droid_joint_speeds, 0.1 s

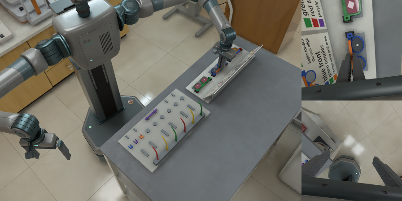R joints 112 73 -98 109 -79 100 -103, 504 -467 265, 0 0 -100, -64 -77 0, 128. L joints 73 84 -87 100 86 -76 -64, 470 598 37, -1 0 -100, -99 -17 1, 6. Torso joints 737. Base. Camera 1180 -358 1316, -50 30 -81, 59 80 -7

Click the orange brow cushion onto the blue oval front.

[0.00, 0.00, 0.00, 0.01, 0.00, 0.00, 0.00, 0.00, -0.01, 0.00, 0.00, 0.00, 0.00, 0.01, 0.00, 1.00, 0.002, 0.000, 0.000, 0.00]
